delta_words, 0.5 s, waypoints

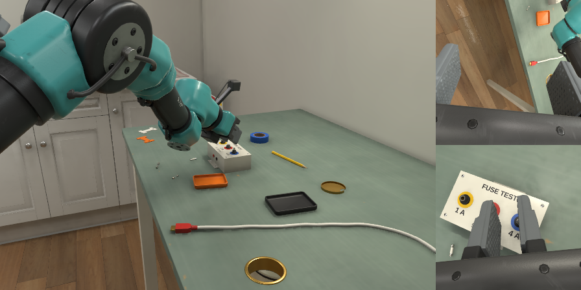R 32 302 894, 50 63 59, 76 0 -64, 21. L -437 46 693, 49 74 46, 87 -47 -17, 94. Camera 394, 0 35 94, 100 1 0

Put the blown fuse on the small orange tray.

R right 9 down 17 near 3 close 7
